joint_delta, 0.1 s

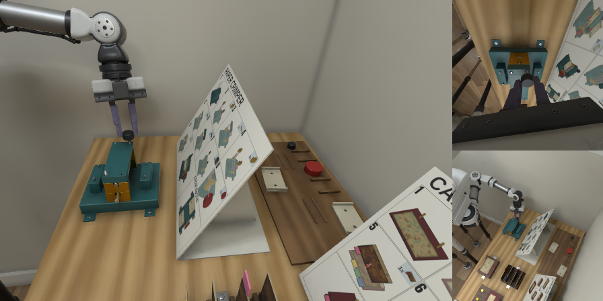R joints -110 95 95 125 68 77 -105, 509 213 142, 2 -35 -94, 100 5 0, 25. Torso joints 681. Base. Camera 501 -381 480, 35 75 -57, 92 -38 7

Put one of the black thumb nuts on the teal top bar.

R500498504498503498502490 B500500500
